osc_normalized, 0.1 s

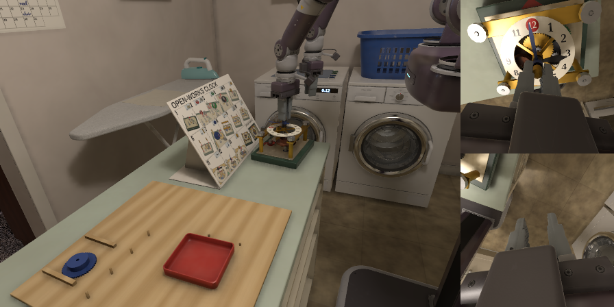R 454 -279 182, 0 0 -100, 59 -81 0, 29. L 492 -67 148, 1 0 -100, -40 -92 0, 14. Base. Camera 207 851 478, 44 -78 -44, -89 -46 -6

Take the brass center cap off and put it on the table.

[0.000, 0.000, 0.000, 0.000, 0.000, 0.000, 0.37, -0.032, 0.068, 0.019, 0.000, 0.000, 0.014, 0.99, 0.000, 0.000, 0.000]
